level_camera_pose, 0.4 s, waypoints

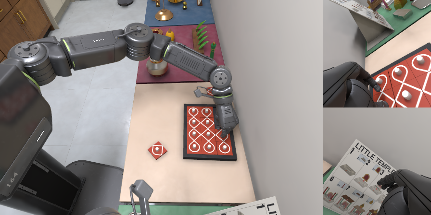R 25 426 -5, 0 100 0, 98 0 -22, 81, tips 13 -10 103, 18 89 104, 3 90 105, -11 90 102, -24 88 86. L 165 649 365, -1 100 -2, -23 2 97, 11, tips 12 -23 105, 12 -56 105, 6 -37 55, -8 -35 49, -18 -34 44. Base. Camera 703, -6 80 60, 100 7 0
R506607249500600500598500478081t500500500i500500500m500500500r500500500l500500500 L541662341499600498477502597011t500500500i500500500m500500500r500500500l500500500 B500500500

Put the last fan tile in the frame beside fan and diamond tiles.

L508660335500600499529501596012t500501500i500499500m500501506r500501505l500501503
